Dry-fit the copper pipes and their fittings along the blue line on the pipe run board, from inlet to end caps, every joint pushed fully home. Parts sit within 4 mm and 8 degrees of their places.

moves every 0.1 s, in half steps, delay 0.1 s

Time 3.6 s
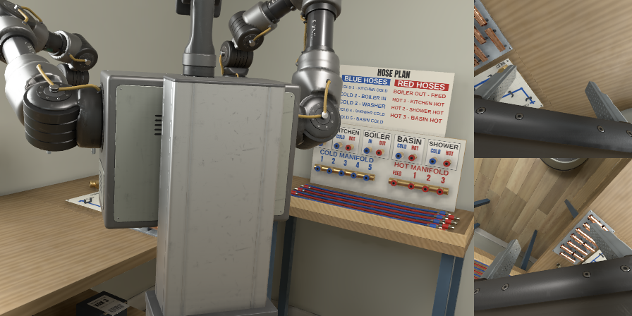C512 R498555592500600500405500468110e546450562 L384578601500600500405500468110e365494544

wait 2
R500502500e497494508 L500502500e499498502
Re494488515 Le495492504
Re492482521 Le494488505
Re491480526 Le493486507
Re490478527 Le493486507
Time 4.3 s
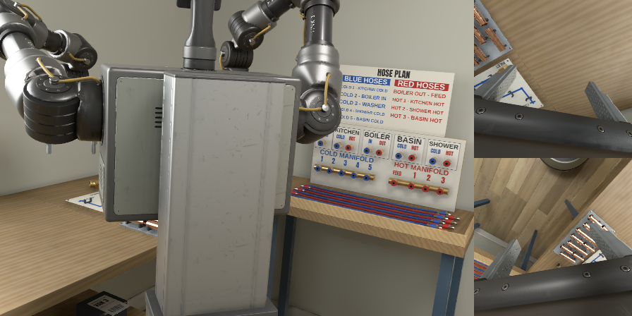C512 R498555592500600500405500468110e544447565 L384578601500600500405500468110e364492545

Re489478529 Le494484508
Re489478529 Le494484508
R501500498e490480525 L500498500e495486506
Re493484520 Le496490505
R500498500
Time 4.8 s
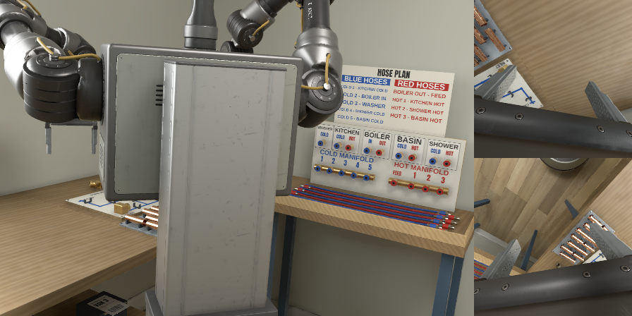C512 R498555592500600500405500468110e542442572 L384578601500600500405500468110e363488547

hold
hold
hold
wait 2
B500500498
B500500493
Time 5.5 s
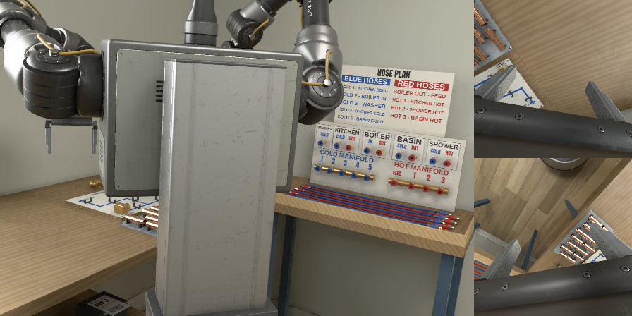C512 R498555592500600500405500469110e542442572 L384578601500600500405500468110e363488547

B500500483
B500500473
L504498501 B500500462
R504500501 B500500454
L504498501 B500500445
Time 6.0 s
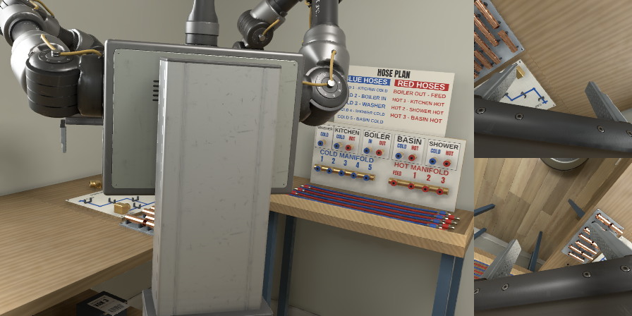C512 R509555590500600500402500479110e551442565 L397578611500600500402500479110e371488559

R504500498 B500500440
L502500501 B500500432
B500500426
L503500500 B500500420
R503500500 B500500417
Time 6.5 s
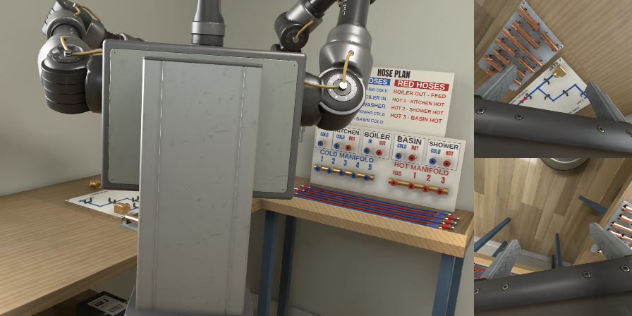C512 R536555580500600500400500503110e571442546 L432578629500600500400500503110e394488584

B500500416
B500500415
B500500414
B500500414
B500500415
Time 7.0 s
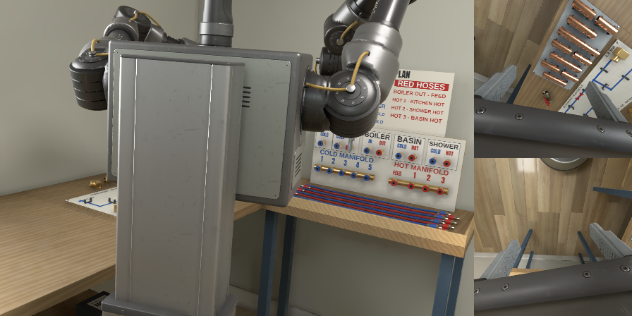C512 R564555559500600500406500533110e587442516 L480578637500600500406500533110e430488606

B500500420
B500500425
B500500429
B500500436
B500500443
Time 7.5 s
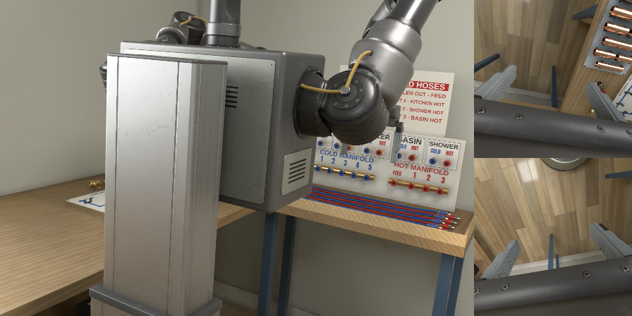C512 R583555535500600500418500557110e593442488 L522578632500600500418500557110e466488616

B500500451
L497500500 B500500459
B500500468
R498498503 B500500479
L496500502 B500500488
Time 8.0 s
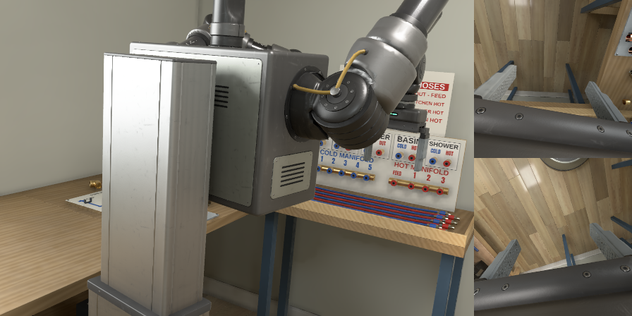C512 R590555521500600500426500567110e594442473 L542578625500600500426500567110e484488617

B502500497
L496500502 B508500503
R499500502 B517500507
B526500510
B535500512
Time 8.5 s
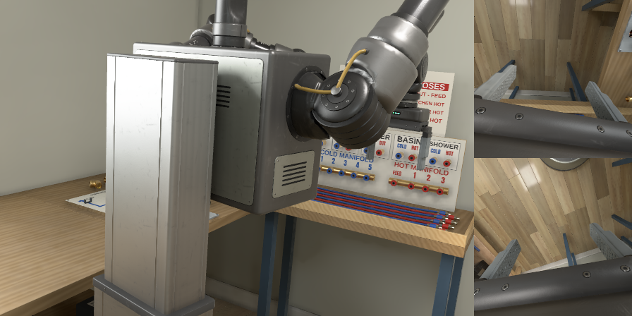C512 R592554526500600500426500567110e597442478 L544577630500600500426500567110e487488622

B544501515
B551501518
B557501520
B561501520
L499500502 B567501523
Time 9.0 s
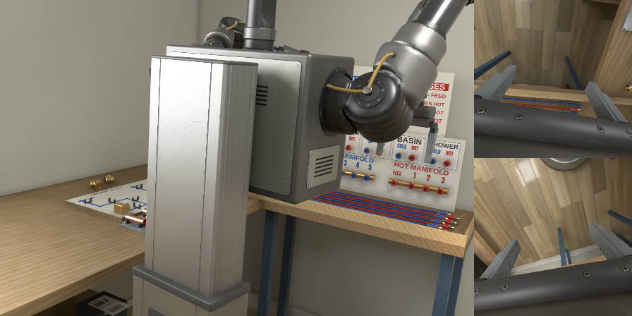C512 R607555553500600500422500562110e615442506 L552578654500600500421500562110e495488642

R502502504 B570502524
B573502525
B573502525
B573502523
B570502523
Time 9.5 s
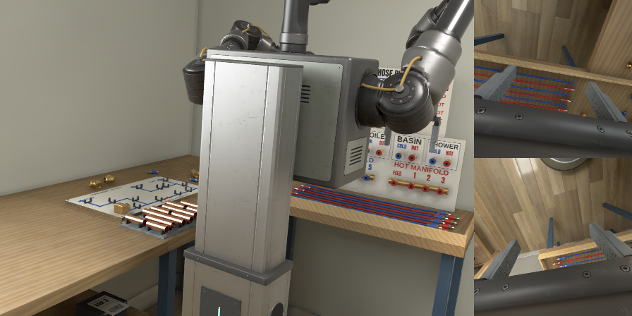C512 R624555593500600500416500555110e635442545 L560578688500600500416500555110e504488670

B568501522
B565501521
B560501521
B553501520
R498498496 L500498497 B546501516
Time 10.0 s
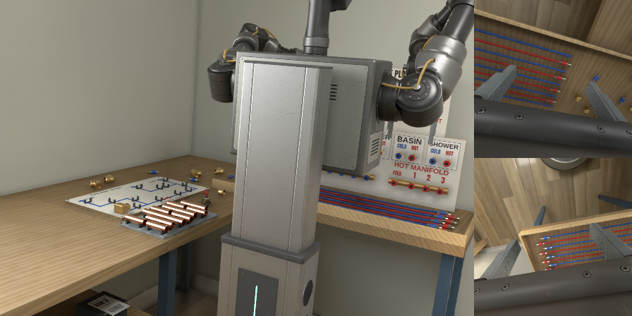C512 R636555628500600500412500548110e651442581 L565578718500600500412500548110e510488695

B539501513
B529501509
B521500506
B512500503
B505500503
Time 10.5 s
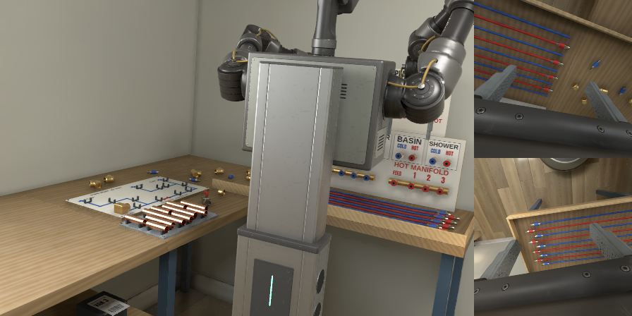C512 R640555643500600500411500545110e657442597 L567578731500600500411500545110e513488707

B501500507
B502500514
B504500523
L498502503 B506500530
R498502506 L496504505 B507501537
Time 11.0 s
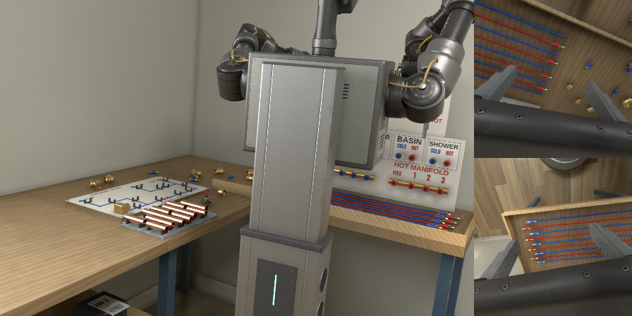C512 R637555649500600500408500540110e656442604 L558578732500600500408500540110e506488706

B508501543
B509501549
B510501555
B512501561
R498500503 L499500502 B513501566
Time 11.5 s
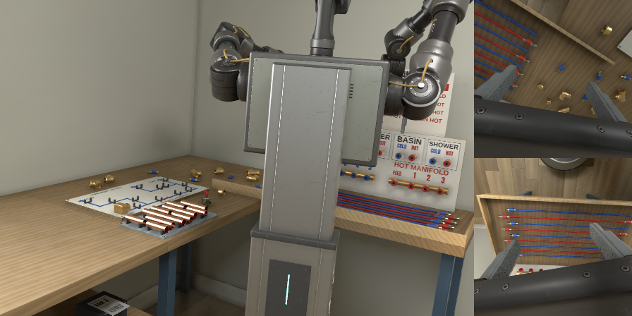C512 R623555668500600500403500523110e650442628 L531578736500600500403500523110e484488701

B514501572
L497500500 B514501577
B515501579
B516502584
L498500499 B516502585
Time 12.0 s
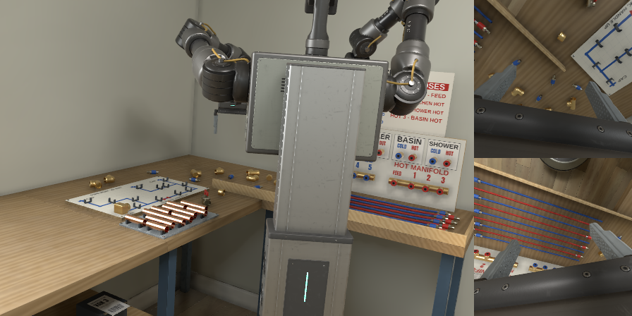C512 R596555692500600500400500495110e633442661 L489578732500600500400500495110e454488685

B516502586
B517502587
B517502587
B517502588
B516502588
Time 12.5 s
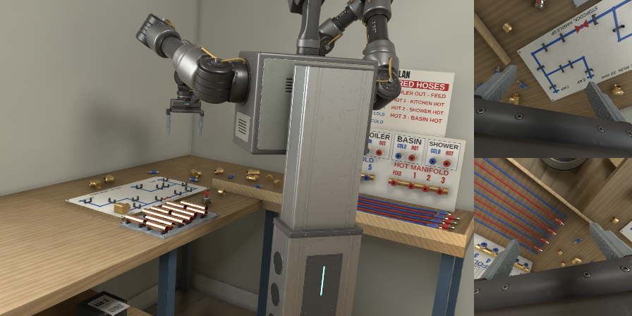C512 R559555709500600500407500464110e604442691 L445578713500600500407500464110e426488658

B516502585
B516502583
B515502580
B514502577
B514502574
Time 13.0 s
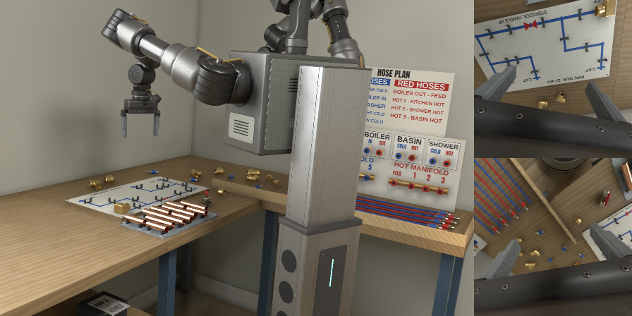C512 R521555714500600500421500439110e570442710 L411578684500600500421500438110e409488626

B513502568
B512502563
B510502558
B509502551
L503498502 B508501545
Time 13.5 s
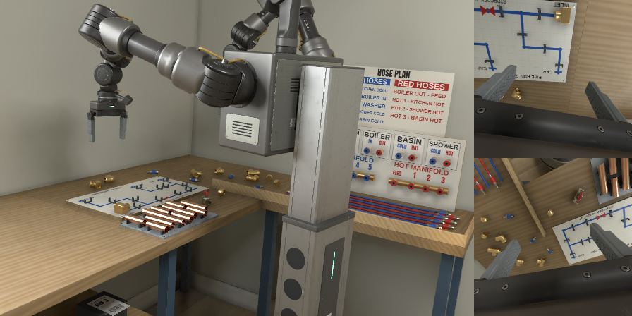C512 R493555710500600500436500423110e542442717 L392578657500600500436500423110e403488600

B507501539
R502500501 B505501531
R503500502 B504501525
B503501517
R504500501 L503498502 B502501510
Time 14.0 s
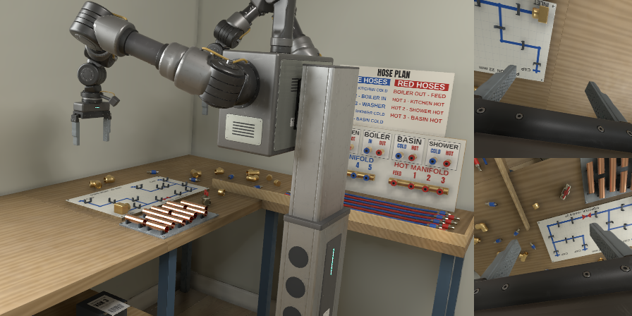C512 R481555706500600500445500417110e528442718 L385578644500600500445500417110e403488588

hold
hold
hold
hold
hold
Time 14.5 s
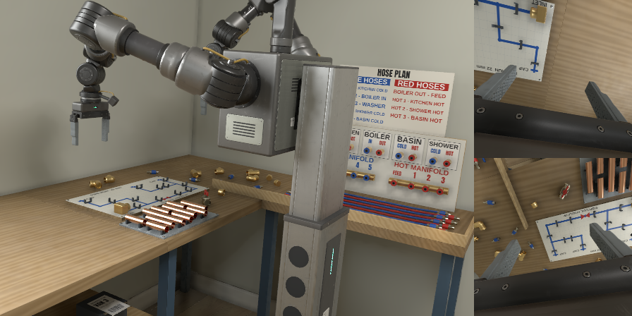C512 R480555706500600500445500416110e527442718 L385578643500600500445500416110e403488587

hold
hold
hold
R504504508500508500460e501510518 L506502502500508500460 B500500500
R507510517500518500460e505524541 L514508505500516500460
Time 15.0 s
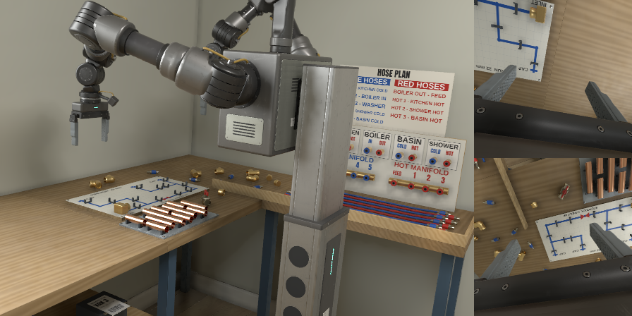C512 R480555707500600500444500417110e527442719 L385578643500600500444500417110e403488587

R511522535500528500460e511540567 L525516510500526500460
R517534552500536500460e516556583 L535522516500534500460
R525544568500540500472e527570596 L549528521500540500460
R532548575500542500500e538582601 L557532524500540500460
R537550579500542500500e545592602 L562534523500540500472
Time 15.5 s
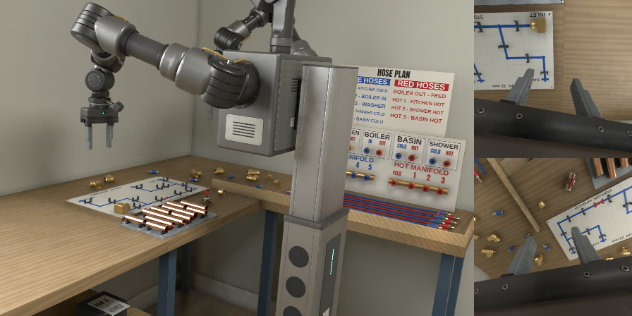C512 R485563719500600500422500437056e533457739 L395584647500600500423500436044e403489590

R537550579500544500500e550598595 L561534522500540500500
R535552577500542500500e553602583 L561536522500540500500
R534552579500542500500e556606573 L560538523500540500500
R533552581503542500500e555592557 L560536523500540500500
R534550579503542500500 L560534523500540500500
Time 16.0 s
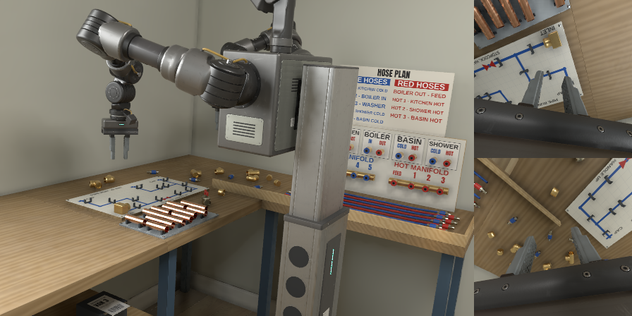C512 R494576739500600499405500469056e547481759 L410592652500600500406500466031e405493598

R534550576503542500500 L561536522500540500500
R532550578500542500500e550560526 L561536522501542498500
R532550578500542500500e548560522 L560536523501540498500
R533552581500542500500 L561538525500540500500
R534550579502542501500 L560536523500540500500
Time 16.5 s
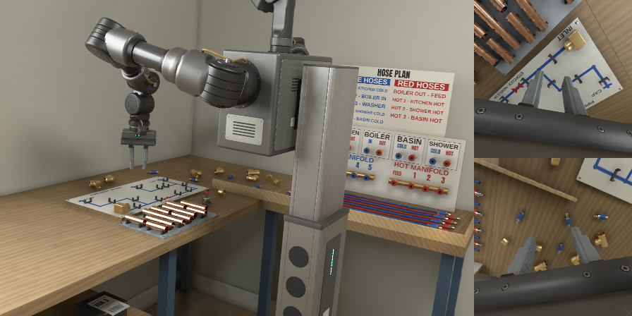C512 R503589758500600499400500505056e558495765 L425602658500600500400500500031e409498609

R532550578502542501500 L560534523500540500500
R531548577503542500500e530546510 L559534521500540500500
R531550577501540498500 L560534523500540500500
R532550578500542500500 L560536523500540500500e531520550
R531552580502542501500 L560536523500540500500e534518549
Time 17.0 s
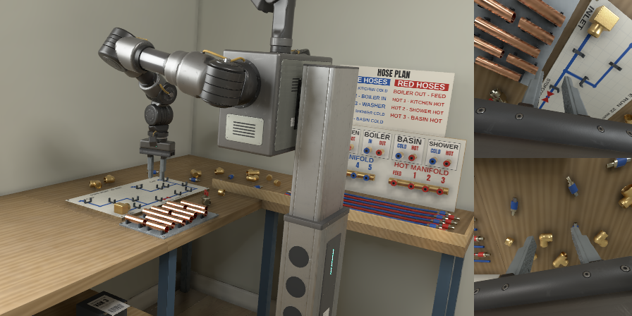C512 R511601777500600499408501540056e565506767 L440610663500600500406500534031e415504621

R531550580502542501500e510542503 L560536523500540500500e537522551
R534550579502542501500e503546502 L561536522500540500500e540528551
R532548578500542500500 L560536523500540500500e534536545
R532550578500542500500 L558536522500540500500e529548536
R530550578503542500500 L554532522501540498500e524554528
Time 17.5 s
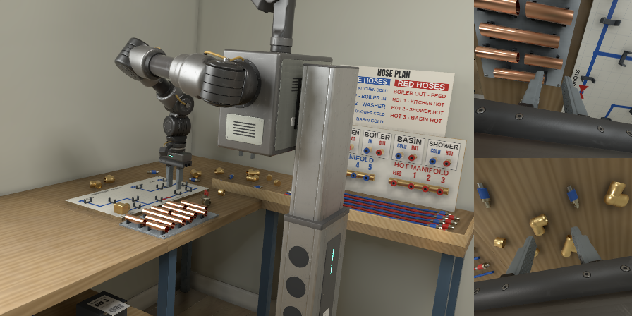C512 R519614797500600499428501570056e564515768 L454619669500600500423500564031e424511632

R531550577503540500500 L545528516500538500500
R527544572503542500500 L532516513500532500500
R525538560502540501500 L520512507500530500500e505534506
R518528543502534501500 L509506501500556500500
R510516527500524500500 L503502500501590498500e492522494
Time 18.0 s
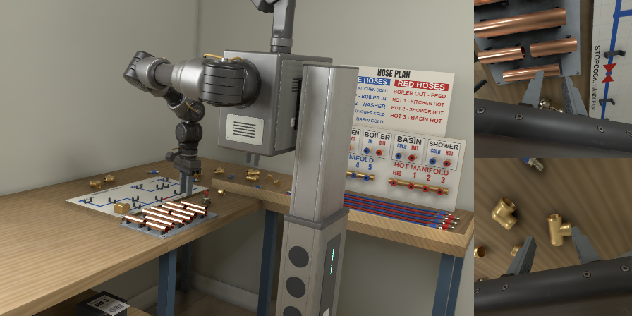C512 R526624813500600500456500590056e557524767 L462624672500600500448500586031e427520635

R502506511500514500500 L498498499500614500500
L500500497500618500500e497508498
L498498499500620500500
R503500500e500500503 L501500498500610500500e494510495
L499500502500574500500
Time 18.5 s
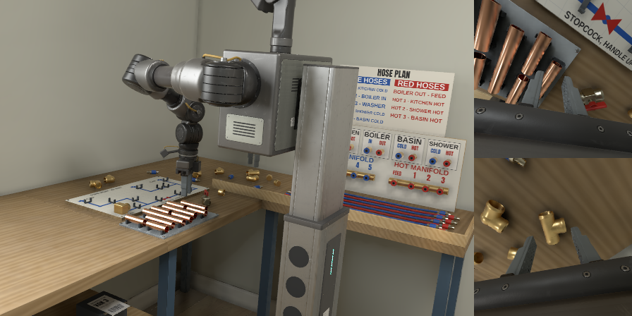C512 R527625815500600500461500592056e555526767 L462623672500600500541500591031e427520635

L500502500500532500500
hold
hold
L501514498
L500530500501498498500
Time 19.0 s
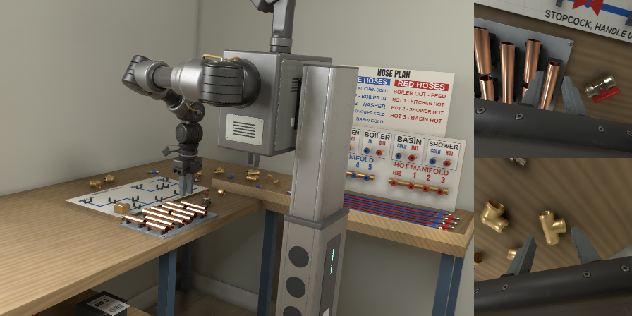C512 R527625815500600500461500592056e555526767 L462624672500600500554500584031e427521635

L501544498497498493500
L501544498494500491500
L501538498e501540496
L501526498e501536496
L501514498e497524493
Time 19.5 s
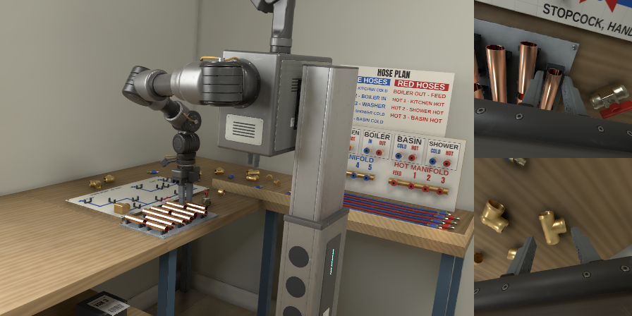C512 R527625815500600500461500592056e555526767 L462634672504600497553500585031e427530634

L501506498e496518492
L500502500
hold
hold
L500500500500500500470
hold
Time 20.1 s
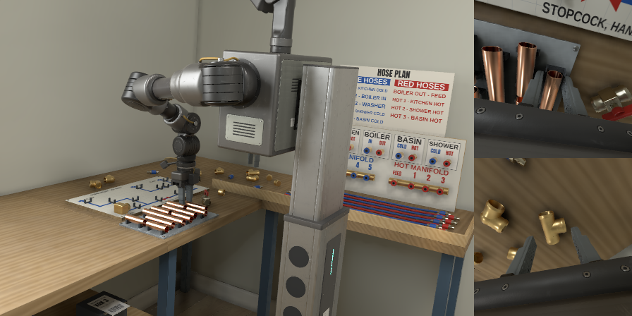C512 R527625815500600500461500592056e555526767 L462635672504600497553500585031e427533634

hold
hold
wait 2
L500498500
L500488500
L500476500
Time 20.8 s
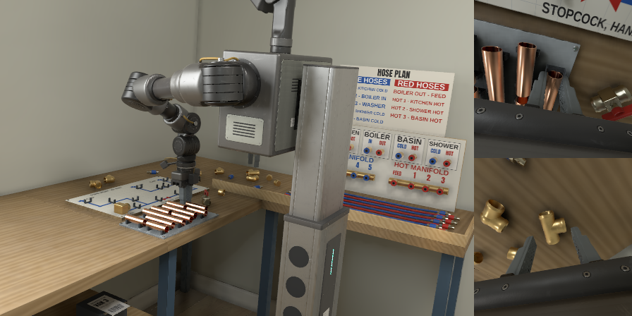C512 R527625815500600500461500592056e555526767 L462635672504600497553500585020e427532634

L498462499502500504500
L497454500505500506500
L494462501505508506500
L488476499502516504500
L480484498500528500500
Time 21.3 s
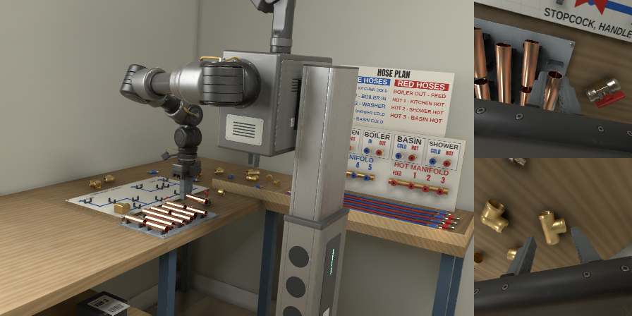C512 R527625815500600500461500592056e555526767 L461626672500600500556500583020e425526633

L468484497500536500500
L458488497500542500500
L454496496500544500500
L451498496500542500500
L450500494500542500500
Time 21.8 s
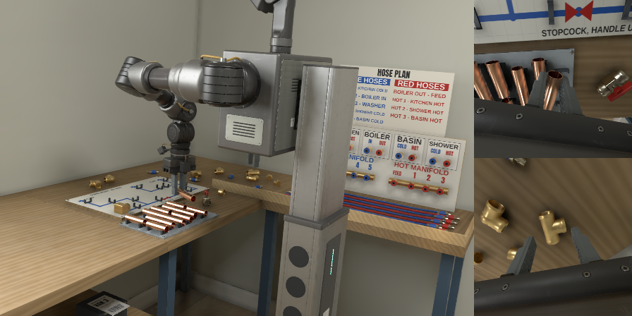C512 R527625815500600500461500592056e555526767 L452624671500600500579500561020e421521630

L452500495500542500500
L452500495500542500500
L451498496500542500500e488476489
L449498495500542500500
L449498495500542500500
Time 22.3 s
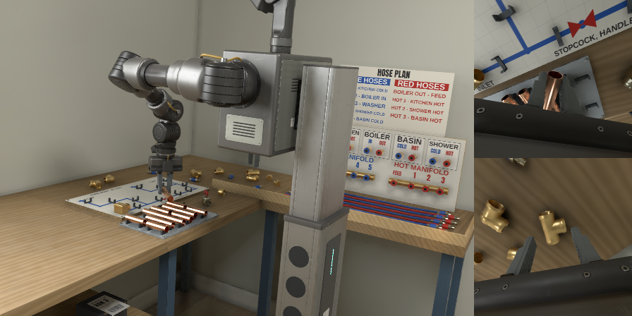C512 R527625815500600500461500592056e555526767 L440624670500600500596500529020e418516626

L452502495500544500500
L456504496500544500500
L464504496500540500500e489502487
L472504497500534500500e489512487
L484504498500532500500
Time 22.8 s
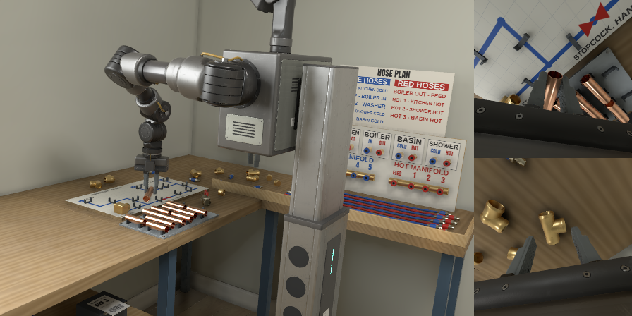C512 R527625815500600500461500592056e555526767 L430624670500600500600500493020e416516623

L491502499500558500500e497502498
L498502499500584500500e499498502
L500500500500568500500
L500500500500532500500
hold
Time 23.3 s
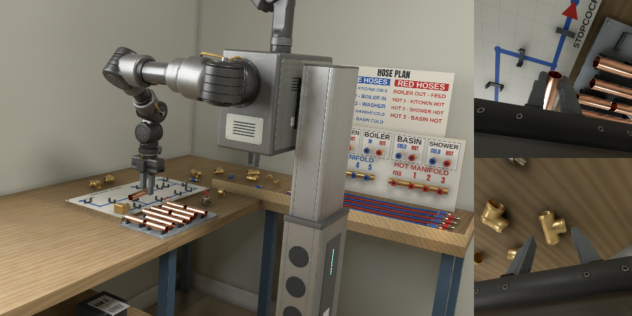C512 R527625815500600500461500592056e555526767 L428625669500600500586500448020e416516624

hold
L500512500500500500500
L502526501
L503534500
L500532500e500536500
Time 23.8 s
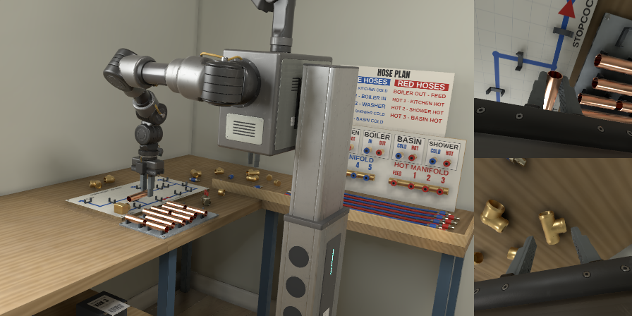C512 R527625815500600500461500592056e555526767 L428628670500600500585499447020e416519624

L498524499e498530496
L498518496e495524489
L496506495e494512488
L494502491e492506487
L494500488e493500490
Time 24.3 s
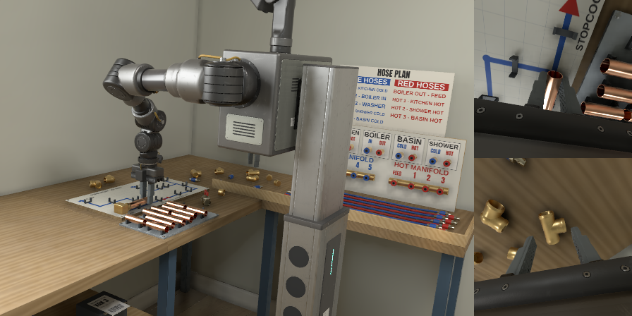C512 R527625815500600500461500592056e555526767 L428633669500600500585500447020e415524622

L493500485e493494490
L492500484e491498489
L492498487e491500489
L494498488e492498487
L496500492e496498495
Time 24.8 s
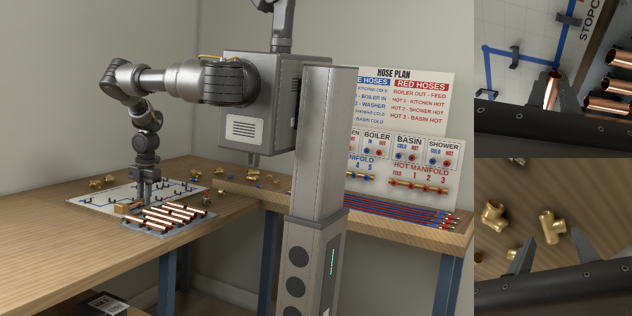C512 R527625815500600500461500592056e555526767 L426633666500600500585500447020e413524620

L496498495
hold
hold
hold
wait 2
R497514500 L500500497500500500510
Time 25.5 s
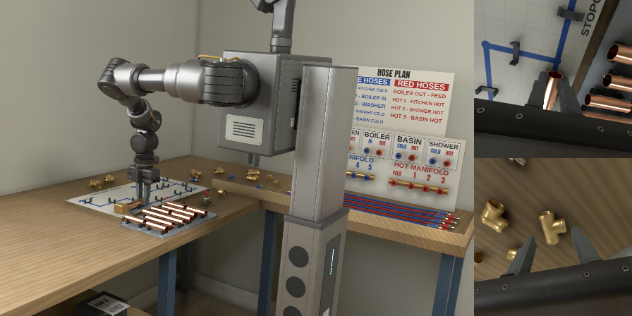C512 R527625815500600500461500592056e555526767 L425633665500600500585500447020e413524619

R496532502501498498500
R496546502
R499546502 L500498500
R500540500 L502486501
R501528498 L503470500
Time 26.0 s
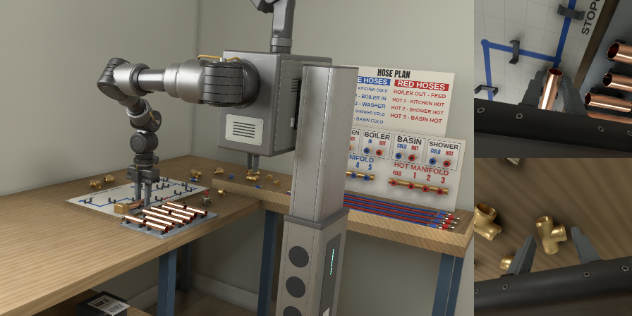C512 R526634815501600500460500592056e550533766 L425633665500600500585500447030e412523619

R501514498 L501450491500494500500
R500506500502500501460 L502444480500488500495
R500502500502500501460 L504450456500476500500
R500500500500500500460 L508468434500466500500
R500498500500500500460 L511480409500460500500
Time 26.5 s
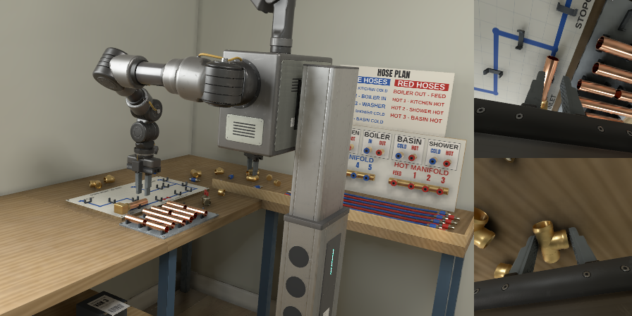C512 R526637815500600500460500592041e550535766 L426622659500600500590500457025e407515611

R498498499500500500490 L514486396500460500500
R501498498500500500490 L514486389500460500500e465488418
R501496498500500500490 L515486385498460499500e469488416
R500484497 L515486385498460499500e472486413
R495468494500498500500 L516486386498460499500
